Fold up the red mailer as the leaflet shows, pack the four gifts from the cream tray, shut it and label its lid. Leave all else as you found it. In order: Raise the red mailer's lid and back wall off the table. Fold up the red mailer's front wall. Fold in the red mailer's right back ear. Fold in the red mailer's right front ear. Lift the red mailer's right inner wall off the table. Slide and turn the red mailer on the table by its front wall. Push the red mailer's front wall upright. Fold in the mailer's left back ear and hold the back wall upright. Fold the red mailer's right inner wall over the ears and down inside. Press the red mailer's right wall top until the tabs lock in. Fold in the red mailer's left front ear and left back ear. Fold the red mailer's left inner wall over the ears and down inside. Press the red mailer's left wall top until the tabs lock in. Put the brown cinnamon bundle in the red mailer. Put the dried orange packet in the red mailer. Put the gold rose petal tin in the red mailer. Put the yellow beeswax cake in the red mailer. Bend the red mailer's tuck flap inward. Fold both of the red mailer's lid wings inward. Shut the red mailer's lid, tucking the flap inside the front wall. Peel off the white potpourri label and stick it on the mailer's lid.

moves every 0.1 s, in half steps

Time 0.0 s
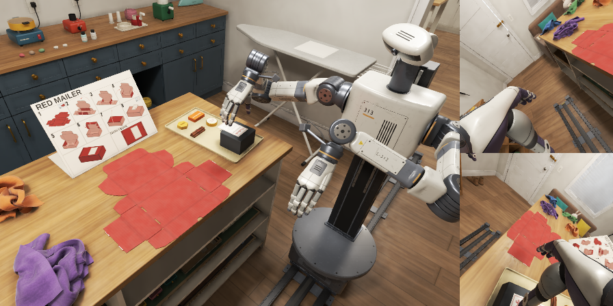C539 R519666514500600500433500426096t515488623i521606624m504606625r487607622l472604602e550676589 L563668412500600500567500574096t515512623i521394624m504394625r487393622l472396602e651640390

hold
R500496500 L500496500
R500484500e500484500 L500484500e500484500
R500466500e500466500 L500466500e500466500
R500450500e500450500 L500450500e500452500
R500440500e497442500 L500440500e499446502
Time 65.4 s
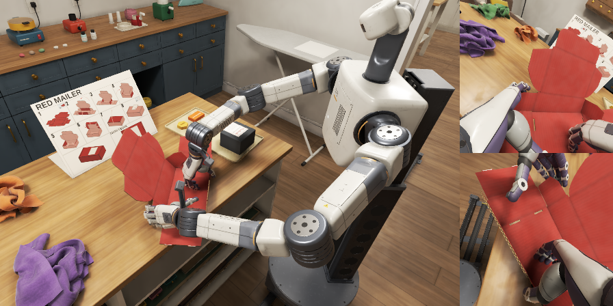C539 R488708466548584526421554470060t515508624i522582625m504584625r487586622l472588609e530653529 L464701434510551585596473505096t515536607i521370607m504370608r487369604l469376585e550642357

Ri501529496 L531506540
L538506530502500501500
Rm499504501 L540512530502502504500r500502501l500499498
Ri501530496m500504501 L530516526499502510500r501502502
L520520520498502517500l500499498
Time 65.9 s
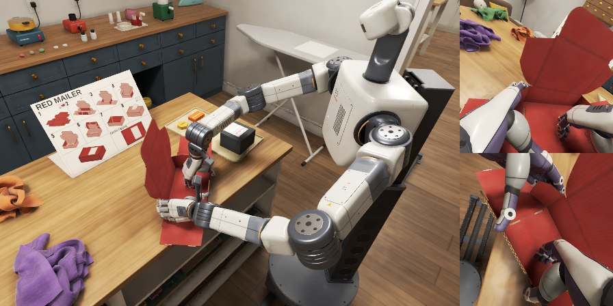C539 R488707466548584526421554470060t515508624i521581625m504585625r487586622l472588609e530653529 L472702440506552585598479506096t515536607i520368605m504369608r487369604l470376585e552638355

L509524514499502523500i501503503r501501501
L503526508500502524500i501504503l500498497
Ri501531495 L499520504500502516500r500500499
Li502505503l499497496
Lt494499500i502504503
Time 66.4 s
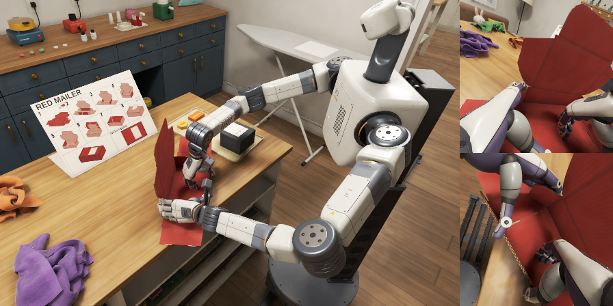C539 R488707466548584526421554470060t515508624i521582625m503585625r487586622l472588609e530653529 L473704440500552585599491506096t522537606i520369606m504369608r488370604l470376585e555645354

Ri500532495 Ll499497496
Ri500532494m501504500 Lt493499501i502504503l499498496
R495522506503500497500 Lt492498502i502504503
R498520509496500510500i500533494 Lt491498502
R502516510492498525500 Li502504503
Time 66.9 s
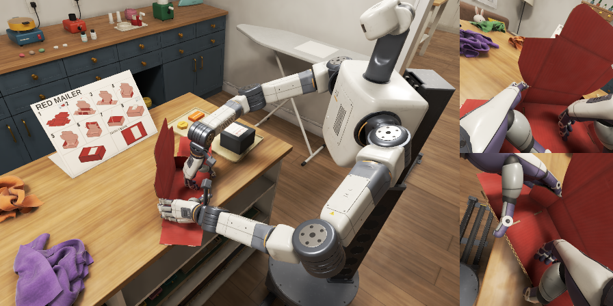C539 R488707466543587524419549469062t515509624i521583625m504587625r487586622l472588609e530653531 L473704440500552585599490506096t522537606i521370607m504369608r488370604l469375583e555644354

R512498511488498532500e512512571 Lt489498501
R518476513487498534500t499500500i501531493m500499500e512502574
R518442521485498532500t500499500i501519494m500497500e511490579 Lt488498501
R516410530485498532500t500506500i500491503m500494500r500494500l500495500e511478579 Lt487497502
R513402540487496531500t500511500i500474506m500488500r500488500l500489500 Lt486497502i500501501
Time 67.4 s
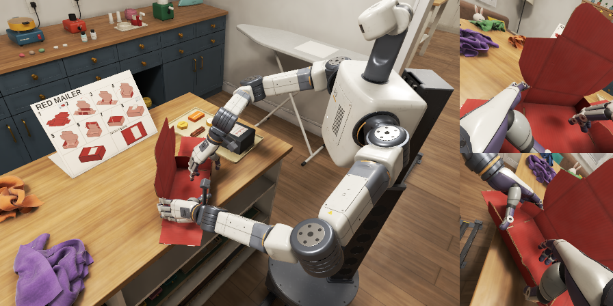C539 R491695470515598514409519463070t515512625i521609622m504585625r488583622l472585610e533653549 L473704440500552585599490506096t521537605i522372608m504369608r488370604l469375583e555644353

R507414546486492528500t500511500i500474506m500488500r500488500l500489500 Lt485497502
R498440554486480519500i500481502m500490500r500495500l500496500 Lt484497502l499498496
R492462562488470511500t500501500i500487500r500497500l500496500 Lt483496501i500501501
R488478566489464506500t500501500i500489500
R483484568488462505500t500501500i500488500 Lt482496501i500501500l499498496
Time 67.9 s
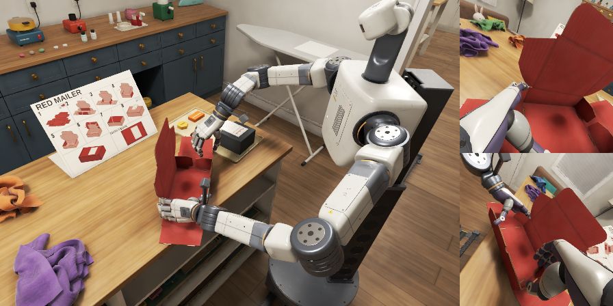C539 R491683482500600505416503446042t515520625i521581625m505573625r488574622l472575610e541649570 L473704440501552585599489506096t519537605i522371608m504369608r488370604l469375583e555643354

R483486568488462505500t501504499i500499500m500498499 Lt482496501l499498496
R483486568488464505500t500501500i500496500m499500500 Li500501500l499498495
R485488569488464505500t500504500m500499500 Lt483495502
R485492569488464505500t501510498i499492499m500497499 Ll499498495
R485500569482470511500t500499500i500497500m500501500 Lt483495502i500500501l500498495
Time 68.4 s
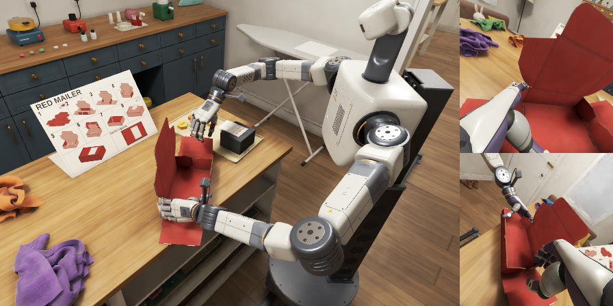C539 R487679501494600492440490421028t516527624i521572625m504570625r488573622l472575610e553646586 L473704441501552585599489506096t518537605i521371607m504369608r488370604l469374582e554643354

R488506569475476513500i500499500m500501500
R491514572471480515500 Ll500499499
R492514573470480516500 Li500501500l500501501
R492518573470480516500 Li500501500l501501502
R489518573471480515500e547526517 Lt483495503
